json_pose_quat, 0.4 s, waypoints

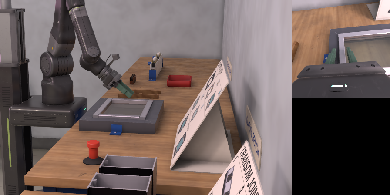R 422 -127 75, 78 1 -63, 1 -100 0, 36. Base. Camera 731 -1943 495, -13 96 -23, 99 13 1
{"arm": {"position": [0.422, -0.127, 0.075], "rotation": [0.003, -0.902, -0.003, -0.431], "gripper": 0.036}, "base": [0.000, 0.000, 0.000]}

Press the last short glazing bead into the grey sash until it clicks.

{"arm": {"position": [0.412, -0.126, 0.131], "rotation": [0.008, -0.903, -0.005, -0.429], "gripper": 0.076}}
